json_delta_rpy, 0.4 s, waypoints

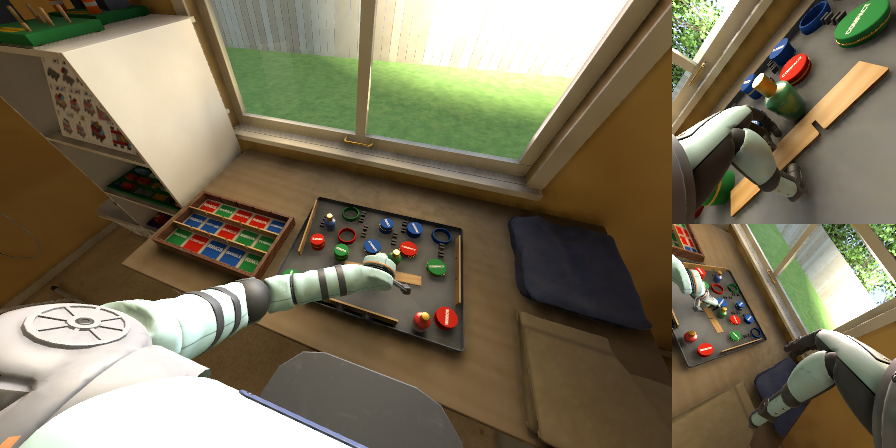R 298 -365 442, -1 0 -100, 92 39 -1, 81, tips 13 -10 103, 18 89 104, 3 90 105. L 464 20 3, 0 0 -100, -100 -8 0, 28, tips 13 -12 91, 13 -67 92, 5 -37 62. Camera 103 24 664, 60 22 -77, 32 -95 -2

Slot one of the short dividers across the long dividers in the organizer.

{"right": {"position": {"x": 0.0, "y": 0.2, "z": 0.1}}, "left": {"position": {"x": 0.1, "y": 0.6, "z": -0.6}, "grip": 0.27, "thumb": {"thumb_x": 0.0, "thumb_y": -6.0, "thumb_z": 0.0}, "index": {"index_x": 0.1, "index_y": 5.3, "index_z": -0.2}, "middle": {"middle_x": 0.0, "middle_y": 0.0, "middle_z": 0.1}}}
